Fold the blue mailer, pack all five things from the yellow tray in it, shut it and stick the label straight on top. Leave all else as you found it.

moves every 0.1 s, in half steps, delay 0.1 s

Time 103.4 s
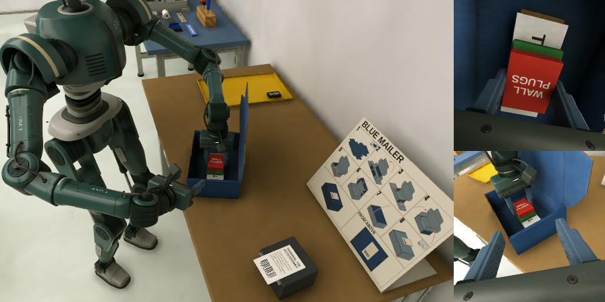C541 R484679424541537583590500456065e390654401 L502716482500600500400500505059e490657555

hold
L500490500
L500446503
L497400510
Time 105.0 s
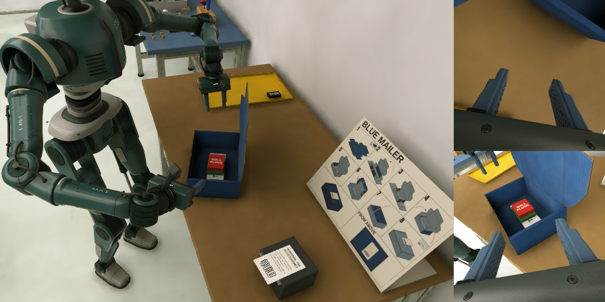C541 R484679424541537583590500456065e390654401 L504697543513599494407510463053e480644622

L586512603488434484500
L586510603488434484500
L586510603487434482500
L588510602487434482500
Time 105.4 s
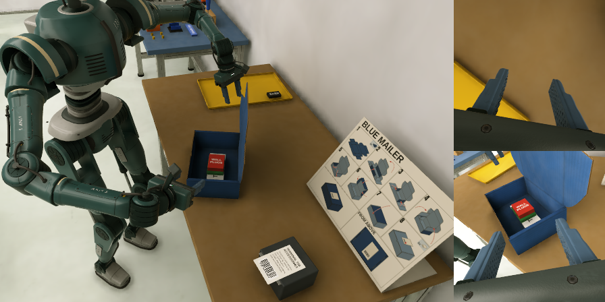C541 R484679424541537583590500456065e390654401 L522699565527596494436514424053e470636633

L588512602487434482500
L586512600487436482500
L585510601487436482500
L584510600488436484500
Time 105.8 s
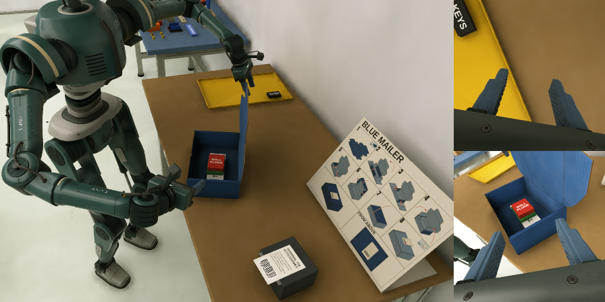C541 R484679424541537583590500456065e390654401 L540701586540592501479510403053e466634637

L582510598488438484500
L573510585489444486500
L552506561492460489500
L529504533495478494500
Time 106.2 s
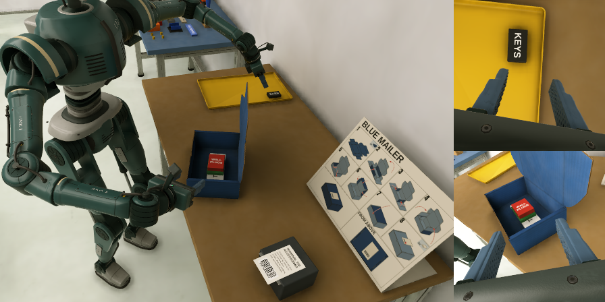C541 R484679424541537583590500456065e390654401 L556703606547587512522502403053e468636635

L512502513
L502502503502498499500
hold
L499500498
